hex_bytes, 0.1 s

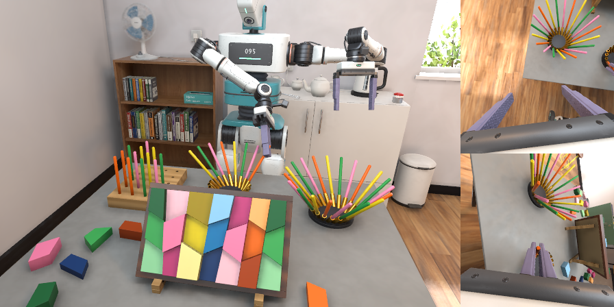R 143 463 1096, 3 73 -69, -39 -62 -68, 9. L 475 307 1187, 3 97 -26, -99 0 -11, 128. Base. Camera 598, 1 39 92, 100 -1 0

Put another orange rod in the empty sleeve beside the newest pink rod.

7DC7FC835800800800FFF800800800800800800000800800800
